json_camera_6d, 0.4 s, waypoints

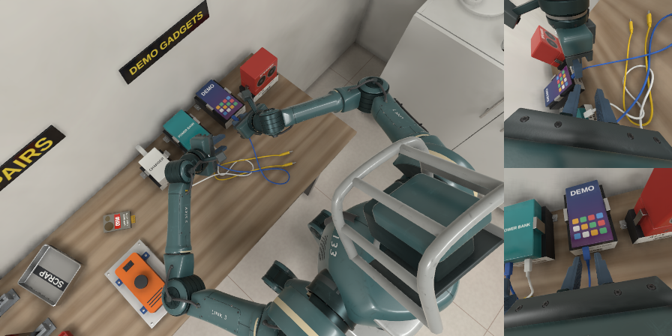R -41 -156 1115, -46 -14 88, 67 -70 24, 24. L -93 -77 1041, 44 -42 79, 11 90 42, 27. Base. Camera 1053, -3 -34 -94
{"right": {"position": [-0.041, -0.156, 1.115], "rotation": [-0.583, -0.697, -0.417, 0.671, -0.703, 0.236], "gripper": 0.024}, "left": {"position": [-0.093, -0.077, 1.041], "rotation": [0.890, 0.102, -0.444, 0.106, 0.901, 0.420], "gripper": 0.027}, "base": [0.000, 0.000, 0.000]}

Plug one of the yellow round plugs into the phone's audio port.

{"right": {"position": [-0.011, -0.148, 1.050], "rotation": [-0.582, -0.697, -0.418, 0.671, -0.702, 0.237], "gripper": 0.027}, "left": {"position": [-0.067, -0.030, 0.991], "rotation": [0.890, 0.102, -0.444, 0.106, 0.901, 0.420], "gripper": 0.027}, "base": [0.000, 0.000, 0.000]}
